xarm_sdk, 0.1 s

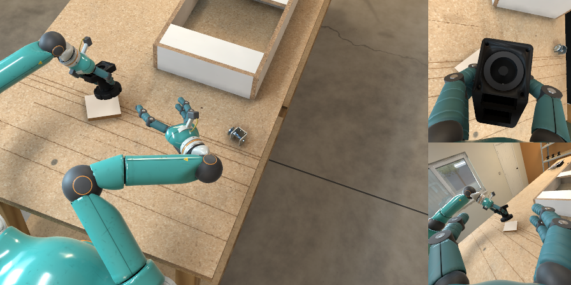R 505 -55 339, 61 79 -8, 72 -59 -37, 110, tips 0 -64 146, 12 63 147, -12 62 147. L 659 210 167, 38 -37 -85, -15 -93 34, 38, tips 0 33 145, 12 -22 146, -12 -23 147. Camera -392 -455 1569, 56 15 -81, 35 -93 7
right.set_servo_cartesian([505.1, -55.4, 338.7, -102.5, -68.0, -25.9])
right.set_gripper_position(740)
right.move_thumb(0.0, -64.2, 145.9)
right.move_index(11.5, 62.9, 146.8)
right.move_middle(-11.5, 62.3, 147.0)
left.set_servo_cartesian([658.9, 209.7, 167.0, 158.1, -24.4, 0.2])
left.set_gripper_position(258)
left.move_thumb(0.0, 33.1, 144.9)
left.move_index(11.5, -21.9, 146.4)
left.move_middle(-11.5, -22.7, 146.5)

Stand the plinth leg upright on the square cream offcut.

right.set_servo_cartesian([505.2, -55.7, 338.3, -102.5, -67.9, -25.9])
right.set_gripper_position(745)
right.move_thumb(0.0, -65.0, 145.7)
right.move_index(11.5, 63.6, 147.0)
right.move_middle(-11.5, 62.7, 146.9)
left.set_servo_cartesian([661.2, 223.8, 139.1, 166.5, -29.9, -3.1])
left.set_gripper_position(160)
left.move_thumb(0.0, 3.6, 134.9)
left.move_index(11.5, 2.8, 136.8)
left.move_middle(-11.5, 4.1, 135.5)
